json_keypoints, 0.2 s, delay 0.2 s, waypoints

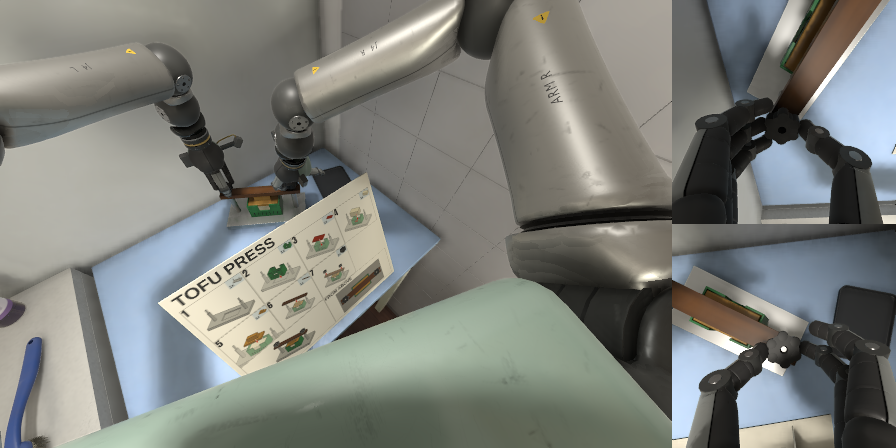R 614 -51 136, 44 8 -90, 30 -95 6, 31, tips 0 -25 148, 23 35 147, 0 24 148, -23 94 135. L 658 136 134, 0 0 -100, -97 -23 0, 30, tips 0 23 145, 23 -20 147, 0 -25 147, -23 -20 146. Base. Camera 125 -23 608, 54 -18 -82, -32 -95 0
{"right": {"points": [561.5, -60.3, 243.3, 606.4, -26.6, 134.2, 621.6, -75.1, 137.4], "thumb": [0.0, -25.0, 147.5], "index": [23.0, 34.6, 146.7], "middle": [0.0, 23.6, 148.3], "ring": [-23.0, 94.1, 135.4]}, "left": {"points": [658.0, 135.4, 254.5, 633.2, 129.9, 134.5, 681.9, 141.4, 134.4], "thumb": [0.0, 23.2, 145.3], "index": [23.0, -20.2, 146.8], "middle": [0.0, -24.5, 146.9], "ring": [-23.0, -19.5, 146.2]}, "base": [0.0, 0.0, 0.000]}

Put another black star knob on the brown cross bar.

{"right": {"points": [568.8, -59.6, 246.6, 606.0, -27.4, 134.3, 621.4, -75.2, 136.9], "thumb": [0.0, -24.8, 147.3], "index": [23.0, 31.4, 146.7], "middle": [0.0, 23.0, 148.3], "ring": [-23.0, 91.6, 136.5]}, "left": {"points": [657.8, 135.5, 254.3, 640.5, 131.8, 134.4, 674.0, 139.7, 134.2], "thumb": [0.0, 21.8, 144.9], "index": [23.0, -19.7, 146.7], "middle": [0.0, -19.5, 146.2], "ring": [-23.0, -18.8, 146.1]}, "base": [-0.7, 0.0, 0.000]}
